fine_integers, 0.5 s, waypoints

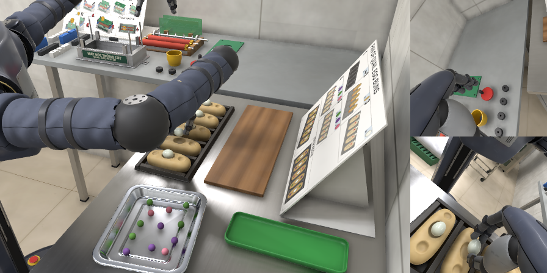R 465 -134 70, -2 2 -100, -83 55 3, 21, tips 15 28 124, 23 64 126, 6 65 125, -10 42 60, -21 40 55. L 500 280 255, 0 0 -100, -100 0 0, 96, tips 15 12 123, 21 -106 124, 4 -106 125, -13 -107 122, -28 -104 102. Camera 291 -941 605, 24 79 -56, 96 -30 -1
46479,-13444,7008,14805,-27644,-402,2119,1476,2807,12443,2343,6376,12562,610,6476,12485,-974,4183,6016,-2147,3999,5460,50011,28036,25460,22218,-22193,-10,9600,1510,1200,12309,2106,-10566,12423,400,-10620,12530,-1251,-10689,12154,-2812,-10439,10221

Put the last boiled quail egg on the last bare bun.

46644,-13598,5000,15117,-27107,-1318,663,1554,3394,12330,2307,6000,12467,663,6373,12450,-981,4191,6024,-2112,3995,5466,50064,28016,25431,22225,-22185,-24,9600,1510,1199,12309,2106,-10566,12423,400,-10620,12530,-1251,-10689,12155,-2812,-10439,10221
